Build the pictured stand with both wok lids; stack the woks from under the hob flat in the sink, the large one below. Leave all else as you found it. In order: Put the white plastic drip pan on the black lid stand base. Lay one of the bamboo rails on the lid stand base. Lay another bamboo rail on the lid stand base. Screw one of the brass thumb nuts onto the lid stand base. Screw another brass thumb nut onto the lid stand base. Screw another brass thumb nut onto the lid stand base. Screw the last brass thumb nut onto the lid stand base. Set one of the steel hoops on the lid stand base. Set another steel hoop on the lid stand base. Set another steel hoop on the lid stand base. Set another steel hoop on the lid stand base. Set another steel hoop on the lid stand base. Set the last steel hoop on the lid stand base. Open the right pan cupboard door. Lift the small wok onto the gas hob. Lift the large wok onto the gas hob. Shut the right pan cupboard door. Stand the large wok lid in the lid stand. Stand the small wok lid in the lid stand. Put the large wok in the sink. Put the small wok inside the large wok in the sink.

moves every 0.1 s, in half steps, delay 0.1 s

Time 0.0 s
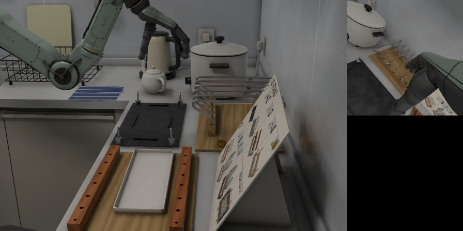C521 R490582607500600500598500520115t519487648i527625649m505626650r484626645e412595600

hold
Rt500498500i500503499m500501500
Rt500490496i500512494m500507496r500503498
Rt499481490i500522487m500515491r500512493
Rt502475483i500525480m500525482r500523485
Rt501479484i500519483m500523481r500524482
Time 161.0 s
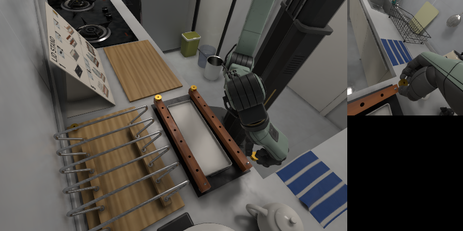C551 R572626316500600500591500458017t519539648i531575650m508574649r486551567e568605397

hold
R498498500
hold
hold
hold
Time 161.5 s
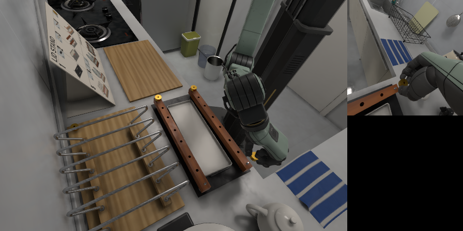C551 R572626315500600500591500458017t519539648i531575650m508574649r486551567e568605397

R500518500
R500536502502500498500
R500538502
R498530500500500498500t501520493i498487495m500492497
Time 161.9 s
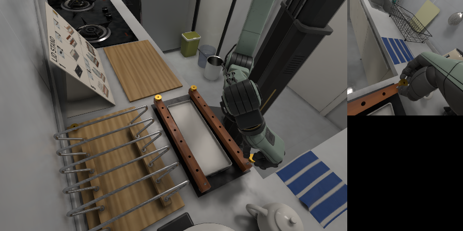C551 R572631316501600501591500458017t519539648i531575650m508574649r486551567e568606398

R498524502
R500518502
hold
Rt503522492i498487496m500490496
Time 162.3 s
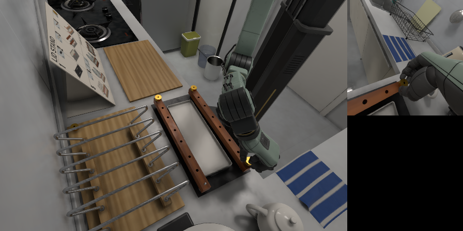C551 R572636316502600501591499458017t518539648i531575649m508575649r486551567e568607400

hold
hold
R500504500500500502500
R502506500499504504500
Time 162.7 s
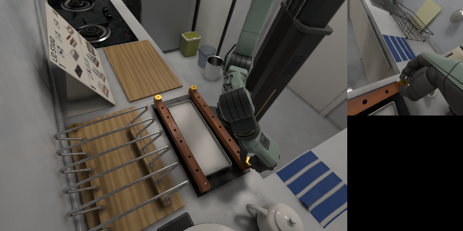C551 R572636316501600501591499458016t518539648i531575650m508575649r486551567e569607400

R502504502500528502500
R500500502500552502500
R500500502500564502500
R500500502498560500500
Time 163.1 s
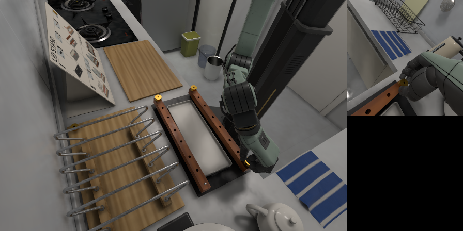C551 R572637316500600501577501436016t518539648i532574650m508575649r486551567e571610405

R500500502498538500500
hold
hold
Rt505522493i497487495
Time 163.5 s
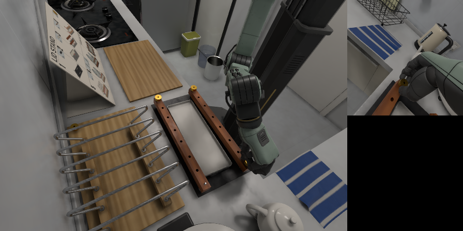C551 R572637316500600500560500420016t518539648i532574650m508575649r486551567e574614412

hold
R500498500500496500500t502511497i498493498m500495498
R502496498502492500500t499500500i501500500m500500501
R503494496502488500500t499500500m500501500
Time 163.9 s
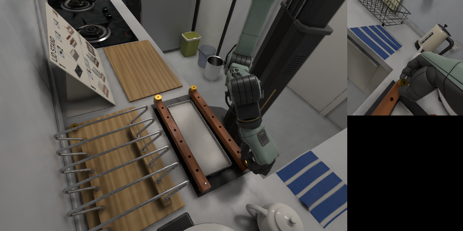C551 R572637316500600500561500421017t519538648i531575650m508575649r486551567e574614412

R503492496500486500500t499500500i500501500
R515492497498490500500t500501499m500501499
R533498497500496500500t500501499i500502500m500502500
R543500491t501499499i500505500m500505500r500500501
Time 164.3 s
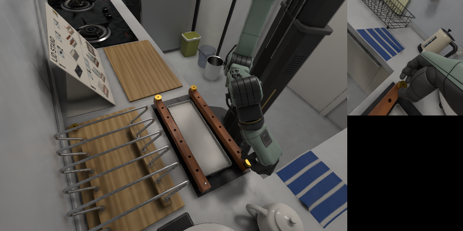C551 R574636315500600500567500426025t517531649i531576650m508576649r486551567e573613409

R543500482t503499498i500509500m500508500r500498505
R532500472t502502498i499508500m500508500r500499506
R518502463t500504498r500499506
R498502463r500499506
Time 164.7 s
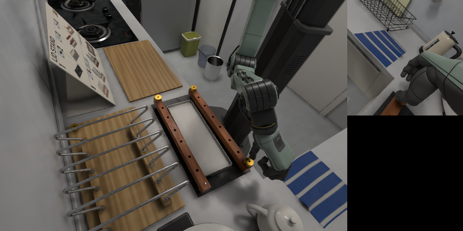C551 R582636312500600501567501426041t523524648i531584650m508584649r487550573e576612407

R480500467t494504499r500499506
R466500476t490502500r500499504
R457500491t489497501r500499502
R461502510t492494501
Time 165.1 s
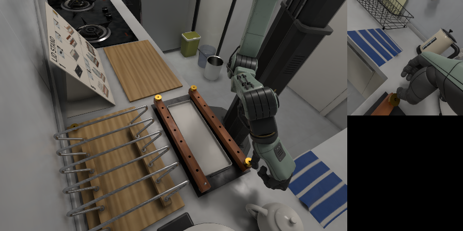C551 R578636306500600501567500426032t522534647i531585650m508585650r487549579e574609402

R470500526t495491502
R487500534t499493501
R505500536t501496501
R520502529t504499500
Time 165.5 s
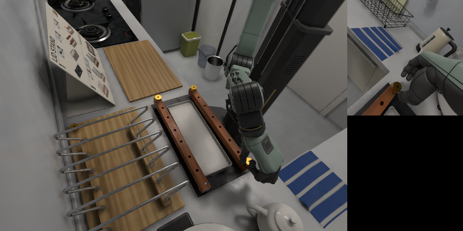C551 R573636311500600500567500426041t515526648i531585650m508585650r487548579e572611405

R529502518t504501500
R534500505t504503500
R535500489t504505500
R528500475t503506500
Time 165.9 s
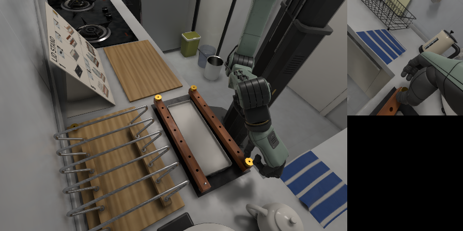C551 R579636314500600500567500426044t520523649i531585650m508585650r487548579e575613409

R513500466
R496500462t498507499
R481500465
R468500477t492502499
